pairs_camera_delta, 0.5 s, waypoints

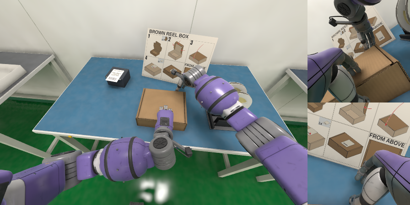R 143 -90 697, -28 49 83, 44 -70 56, 34, tips 15 21 125, 21 70 126, 4 69 125, -12 69 121. L 60 84 551, 5 22 97, -9 97 -21, 58, tips 15 -13 124, 21 -85 126, 4 -86 125, -13 -82 122. Base. Camera 555, 0 -63 -78

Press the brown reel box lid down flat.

R: position x=+0 y=+0 z=+0 rotation rx=+0.2 ry=+0.0 rz=+0.0 grip=-3 thumb thumb_x=+0 thumb_y=+3 thumb_z=+0 index index_x=+0 index_y=+0 index_z=+0 middle middle_x=+0 middle_y=+0 middle_z=+0 | L: position x=+0 y=+6 z=+7 rotation rx=-0.3 ry=-0.1 rz=+0.1 grip=-3 thumb thumb_x=+0 thumb_y=+1 thumb_z=+0 index index_x=+0 index_y=+5 index_z=-1 middle middle_x=+0 middle_y=+4 middle_z=+1 ring ring_x=+0 ring_y=-1 ring_z=+0 | base forward=+0 left=+0 turn_left=+0.0
